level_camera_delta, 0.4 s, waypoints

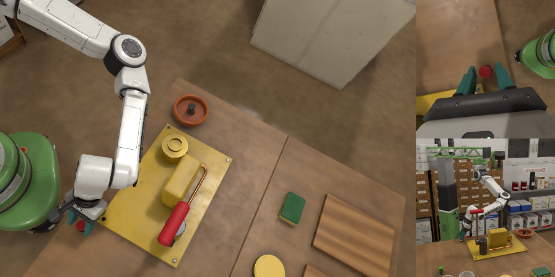R -198 860 159, -22 90 -36, -86 0 51, 44. Camera 897, 16 87 47, 98 -18 0

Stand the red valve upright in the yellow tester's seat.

R500507500500500499500
